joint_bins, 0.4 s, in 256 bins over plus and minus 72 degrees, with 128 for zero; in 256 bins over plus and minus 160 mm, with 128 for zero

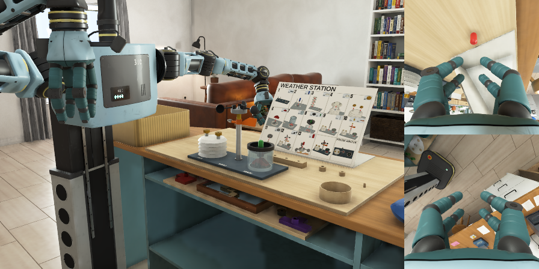R joints 131 82 -101 111 -73 115 -95, 369 -380 1188, 0 0 -100, 61 -79 0, 30, tips 18 -23 131, 19 23 131, -19 22 131, -19 -23 131. L joints 86 101 -106 46 -50 83 -16, 254 707 965, 31 -31 -90, 70 72 0, 28, tips 19 22 131, 19 -22 131, -19 -22 131, -19 22 131. Torso joints 745. Base. Camera 887 -775 1292, -54 81 -23, 84 55 -2

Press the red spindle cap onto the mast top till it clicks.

128 128 128 128 128 128 128 68 128 128 128 128 128 128 128 128 128 128 128 128 127 127 127 127 130 127 127 64 128 128 128 128 128 128 128 128 128 128 128 128 128 128 128 128
